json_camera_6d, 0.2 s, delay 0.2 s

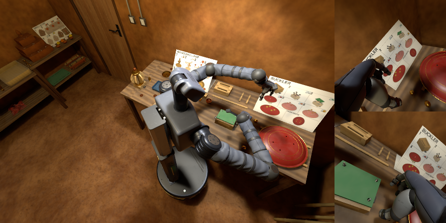R 536 67 1182, 10 51 85, 64 -69 34, 44, tips 15 7 125, 15 88 126, 6 44 73, -10 40 65, -21 39 58. L 645 -100 1041, 17 69 71, -90 40 -16, 44, tips 15 -6 126, 16 -86 127, 6 -44 73, -10 -41 65, -21 -39 59. Base. Camera 1165, -12 -59 -80
{"right": {"position": [0.536, 0.067, 1.182], "rotation": [-0.758, -0.514, 0.401, 0.644, -0.686, 0.338], "gripper": 0.044, "thumb": [0.015, 0.007, 0.125], "index": [0.015, 0.088, 0.126], "middle": [0.006, 0.044, 0.073], "ring": [-0.010, 0.040, 0.065], "little": [-0.021, 0.039, 0.058]}, "left": {"position": [0.645, -0.100, 1.041], "rotation": [0.393, 0.611, -0.687, -0.903, 0.396, -0.164], "gripper": 0.044, "thumb": [0.015, -0.006, 0.126], "index": [0.016, -0.086, 0.127], "middle": [0.006, -0.044, 0.073], "ring": [-0.010, -0.041, 0.065], "little": [-0.021, -0.039, 0.059]}, "base": [0.000, 0.000, 0.000]}

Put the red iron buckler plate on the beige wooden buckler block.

{"right": {"position": [0.604, 0.123, 1.141], "rotation": [-0.696, -0.621, 0.361, 0.716, -0.635, 0.289], "gripper": 0.055, "thumb": [0.014, -0.001, 0.124], "index": [0.015, 0.095, 0.126], "middle": [0.006, 0.044, 0.075], "ring": [-0.010, 0.040, 0.067], "little": [-0.021, 0.040, 0.059]}, "left": {"position": [0.684, -0.029, 1.101], "rotation": [0.342, 0.516, -0.785, -0.914, 0.377, -0.150], "gripper": 0.055, "thumb": [0.014, 0.001, 0.125], "index": [0.015, -0.094, 0.126], "middle": [0.006, -0.044, 0.075], "ring": [-0.010, -0.041, 0.067], "little": [-0.021, -0.039, 0.060]}, "base": [0.000, 0.000, 0.000]}
